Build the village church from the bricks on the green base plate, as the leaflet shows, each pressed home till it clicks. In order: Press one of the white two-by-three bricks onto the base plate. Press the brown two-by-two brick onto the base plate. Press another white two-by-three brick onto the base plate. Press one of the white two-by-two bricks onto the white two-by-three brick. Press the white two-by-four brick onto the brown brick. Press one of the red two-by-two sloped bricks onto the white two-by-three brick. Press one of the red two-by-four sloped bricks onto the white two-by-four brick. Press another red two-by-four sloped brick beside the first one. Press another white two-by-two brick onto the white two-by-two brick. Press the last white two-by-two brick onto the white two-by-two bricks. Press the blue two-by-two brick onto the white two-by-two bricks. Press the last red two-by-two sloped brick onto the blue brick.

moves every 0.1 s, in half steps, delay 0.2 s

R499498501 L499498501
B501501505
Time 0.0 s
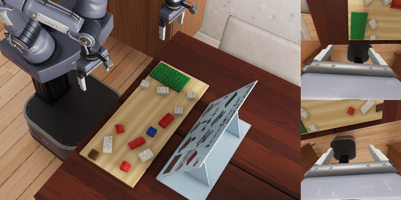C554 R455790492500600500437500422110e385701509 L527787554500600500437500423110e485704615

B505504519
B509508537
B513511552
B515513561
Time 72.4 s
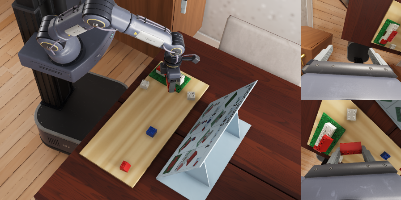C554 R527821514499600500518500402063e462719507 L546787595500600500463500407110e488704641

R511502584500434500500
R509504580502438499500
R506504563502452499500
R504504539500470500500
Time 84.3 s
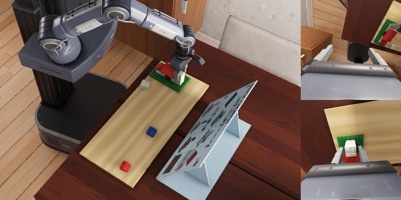C554 R539831532500600500441500419045e476726522 L547787595500600500463500407110e488703641

R488444500500498500503
R468438497500494500500
R448454493500492500500
R430468490500488500500
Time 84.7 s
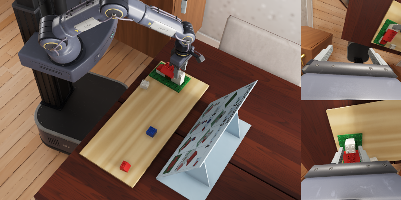C554 R538825532500600500441500419045e473723522 L546787595500600500463500407110e488703641

R420482489500486500500
R415494489500486500500
R415506489500486500500
R415522489500486500500
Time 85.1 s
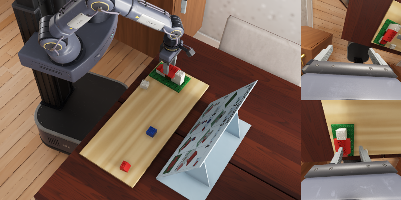C554 R525818530500600500448500415048e462713519 L546787595500600500463500407110e488703641

R418538490500486500500
R434564490500490500500
R459576493501494502500
R478554499
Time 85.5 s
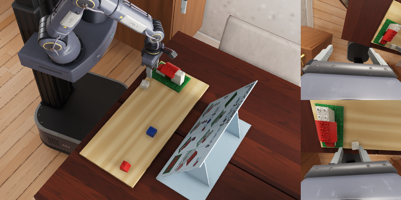C554 R507823528501600500457500410048e453708516 L546787595500600500463500407110e488703641

R491520501500498500500
hold
hold
R500514500
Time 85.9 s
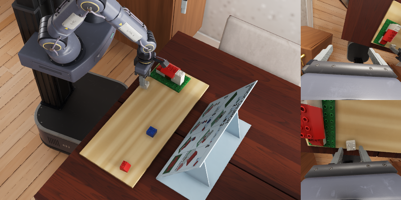C554 R502833527500600500460500408048e457711515 L547787595500600500463500407110e488703641

R500528500
R500536500
R498532501500500500492
R497524499
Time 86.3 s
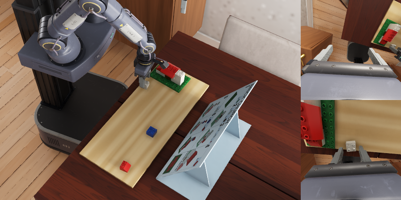C554 R502836527500600500460500408048e459713515 L546787595500600500463500407110e488703641

R497514499
hold
hold
hold
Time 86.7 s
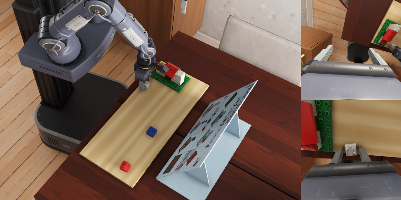C554 R502842527500600500460500408048e463716516 L546787595500600500463500407110e488703641

R498498501500498500460
hold
hold
hold
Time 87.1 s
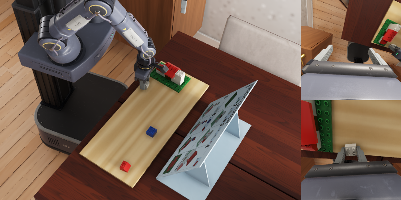C554 R502842527500600500461500408031e463716516 L546787595500600500463500407110e488703641

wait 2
R510460501500502500500
R525422504500506500500
R545410506500510500500
R561424509500512500500
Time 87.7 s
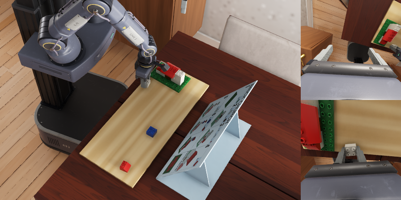C554 R503836527500600500460500408031e462714516 L546787595500600500463500407110e488703641

R571444512500512500500
R574462513500512500500
R573478511500514500500
R570490510500514500500
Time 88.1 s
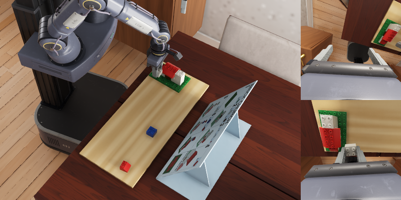C554 R517822529500600500452500412031e458711517 L546787595500600500463500407110e488703641

R570500510499512498500e547538510
R568506509499512498500e547540510
R554508506500510500500
R534508506502506499500
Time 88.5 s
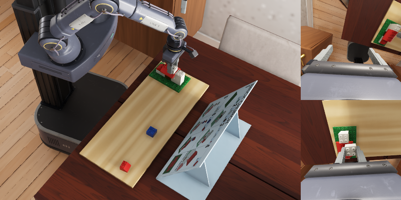C554 R532821531500600500444500417031e467717520 L546787595500600500463500407110e488703641

R515506503
hold
hold
R497500499
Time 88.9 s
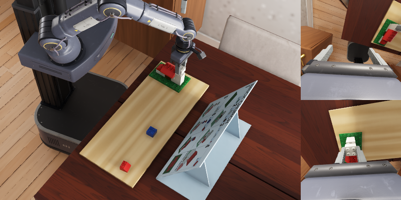C554 R539822532500600501441500419031e473722522 L546787595500600500463500407110e488703641

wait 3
R497500499
hold
hold
R497498499
hold
R497502499
R500510500
R500512500
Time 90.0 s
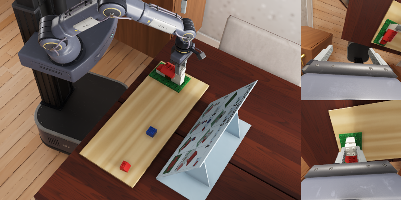C554 R539823532500600501441500419031e473722521 L546787595500600500463500407110e488703641

R500510500
hold
R496502500
hold
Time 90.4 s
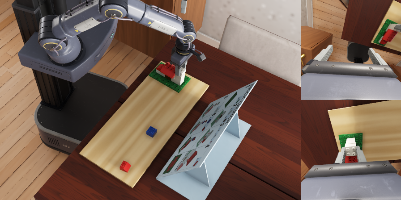C554 R539825532500600501441500419031e474724522 L546787595500600500463500407110e488703641

R496500498
R496502498
R497504499
R497508499
R497516499
R497520499
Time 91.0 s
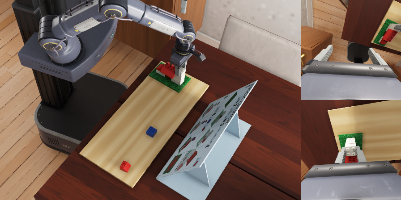C554 R539825532500600501441501419031e474724521 L546787595500600500463500407110e488703641

hold
hold
R497508499500500500510
R497502499500500500514
R497500499
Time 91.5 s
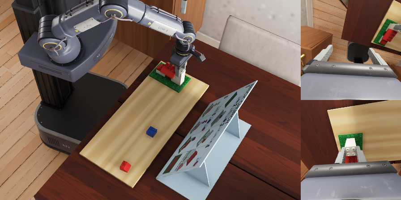C554 R539826532500600501441501419031e474724521 L546787595500600500463500407110e488703641

hold
hold
hold
hold
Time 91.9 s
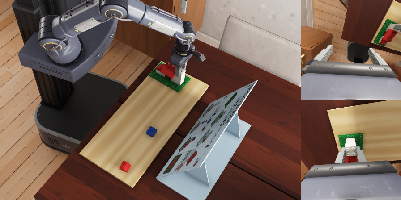C554 R539826532500600501441501419031e474724521 L546787595500600500463500407110e488704641

R498492501
R498468501
R496446498500500500503
R487448477
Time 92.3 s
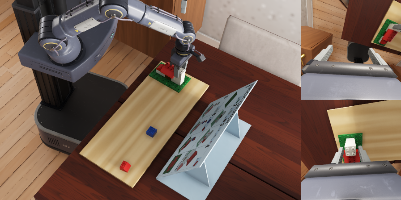C554 R539825532500600501441500419045e474724522 L546787595500600500463500407110e488703641

R477464456
R467484431500498500500
R460496419
R457506414
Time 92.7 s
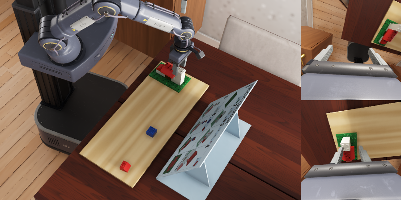C554 R536816526500600501441501419048e468719519 L546787595500600500463500407110e488703641

R457512409500498500500
R458518411
R456522412498498501500
R456524412497498499500
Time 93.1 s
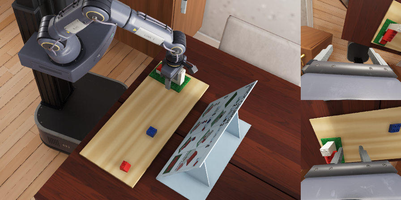C554 R527818507500600501442501418048e462717510 L546787595500600500463500407110e488703641

R458526416499496498500
R460528415
R457530414500498500500
R456530412
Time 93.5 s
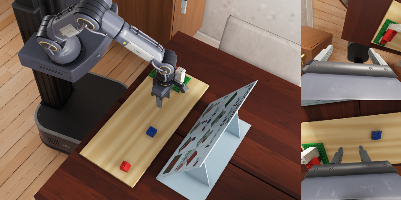C554 R519823489500600500444500417048e457718502 L546787595500600500463500407110e488703641

R458530416498498501500
R470530436
R481528458
R490518483
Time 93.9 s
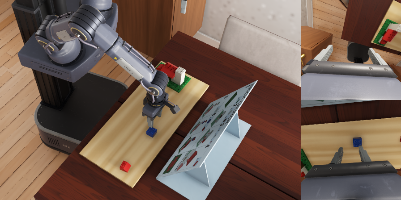C554 R510831469500600500445500416048e453722492 L546787595500600500463500407110e488703641

hold
hold
hold
R498498501
hold
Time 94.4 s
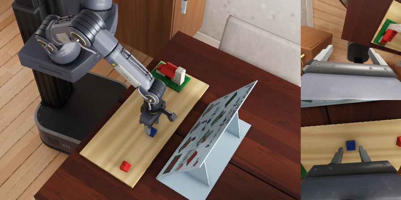C554 R509833467500600500445500416048e454724491 L546787595500600500463500407110e488703641

hold
R499498503
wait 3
R500512500
R500528500500498500500
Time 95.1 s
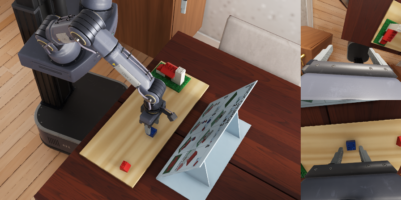C554 R509833467500600500445500416048e454724491 L546787595500600500463500407110e488703641

R497534499
R497532499500500500492
R498522501
R498514501
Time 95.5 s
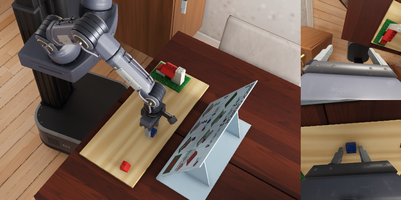C554 R509839467500600500446500416048e456726490 L546787595500600500463500407110e488703641

hold
hold
hold
R499498503500500500460
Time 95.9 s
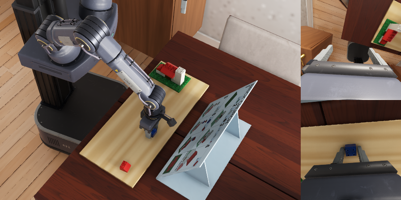C554 R509842467500600500446500416040e457728489 L546787595500600500463500407110e488703641

hold
hold
hold
hold
hold
